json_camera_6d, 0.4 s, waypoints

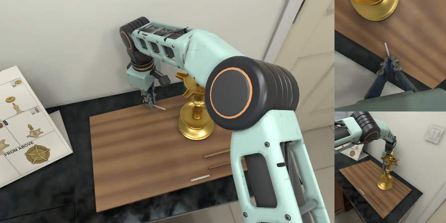R -60 -36 777, 5 55 84, -44 76 -47, 5. Base. Camera 657, -5 -55 -83
{"arm": {"position": [-0.060, -0.036, 0.777], "rotation": [0.896, 0.347, -0.277, -0.442, 0.762, -0.473], "gripper": 0.005}, "base": [0.000, 0.000, 0.000]}

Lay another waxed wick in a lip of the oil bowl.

{"arm": {"position": [-0.063, -0.072, 0.722], "rotation": [0.901, 0.361, -0.241, -0.434, 0.764, -0.478], "gripper": 0.005}, "base": [0.000, 0.000, 0.000]}
